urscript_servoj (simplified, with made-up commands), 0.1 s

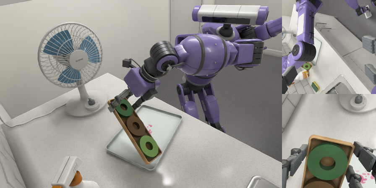R joints 134 26 92 91 51 65 65, 386 -662 209, -32 -56 -77, -51 78 -36, 85. L joints 149 59 -81 55 -23 113 -138, 512 52 427, -37 -55 -75, 14 76 -63, 128. Torso joints 438. Camera 910 -714 618, -79 19 -58, 30 95 -10
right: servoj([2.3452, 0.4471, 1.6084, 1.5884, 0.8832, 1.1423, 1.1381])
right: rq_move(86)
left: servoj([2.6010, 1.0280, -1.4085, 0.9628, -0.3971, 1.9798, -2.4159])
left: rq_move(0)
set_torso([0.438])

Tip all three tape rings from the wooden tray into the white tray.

right: servoj([2.3468, 0.4231, 1.6139, 1.6109, 0.8497, 1.0449, 1.0275])
right: rq_move(110)
